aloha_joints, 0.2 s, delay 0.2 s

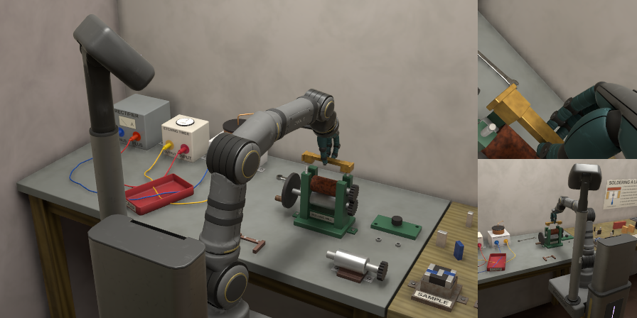R joints 13 5 6 90 5 49 -9, 532 -33 196, 0 0 -100, 100 0 0, 11, tips 13 27 104, 18 51 105, 3 52 105. Torso joints 456. Base. Camera -874 -621 961, 76 46 -45, 51 -86 -1
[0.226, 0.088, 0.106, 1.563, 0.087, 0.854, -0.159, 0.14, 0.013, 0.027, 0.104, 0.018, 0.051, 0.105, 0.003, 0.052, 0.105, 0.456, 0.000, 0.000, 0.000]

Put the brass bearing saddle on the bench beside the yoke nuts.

[0.343, 0.058, 0.028, 1.520, 0.228, 0.958, -0.389, 0.00, 0.014, 0.040, 0.100, 0.017, 0.042, 0.102, 0.003, 0.048, 0.104, 0.457, 0.000, 0.000, 0.000]
